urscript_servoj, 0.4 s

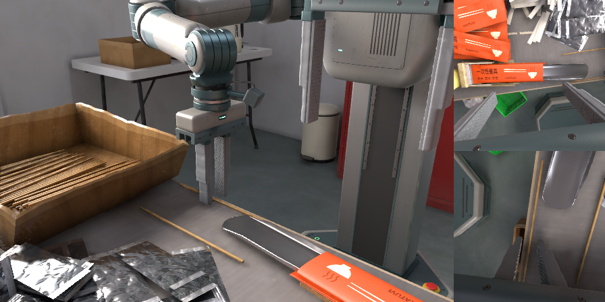R joints 84 20 -94 93 84 -84 -17, 613 -45 16, 0 0 -100, 100 0 0, 29. L joints 105 37 -94 84 101 -96 46, 676 255 229, 0 0 -100, 0 -100 0, 128. Torso joints 589. Camera 1104 441 366, -69 -63 -36, -68 74 0
servoj([1.4747, 0.3547, -1.6370, 1.6260, 1.4731, -1.4743, -0.2885]) # right
rq_move(196) # right
servoj([1.8386, 0.6536, -1.6452, 1.4614, 1.7704, -1.6803, 0.8105]) # left
rq_move(0) # left
set_torso([0.589])

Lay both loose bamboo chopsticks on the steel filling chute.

servoj([1.4689, 0.3539, -1.6395, 1.6228, 1.4683, -1.4700, -0.2903]) # right
rq_move(254) # right
